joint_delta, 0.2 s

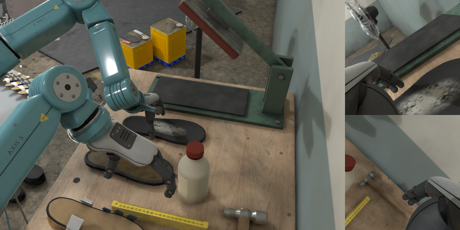R joints 115 3 -77 79 65 -97 72, 566 40 232, 0 0 -100, 100 0 0, 96, tips 15 -12 123, 21 106 124, 4 106 125. L joints -44 130 35 117 70 -87 159, 483 398 30, 19 4 -98, 3 -100 -3, 89, tips 15 6 125, 21 -98 125, 4 -100 125. Torso joints 228. Camera 725 -310 726, -19 72 -66, 97 26 0

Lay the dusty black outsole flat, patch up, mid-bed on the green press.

R500500500500500500500500 L479506496495487513514492t500496500i500505500m500505500
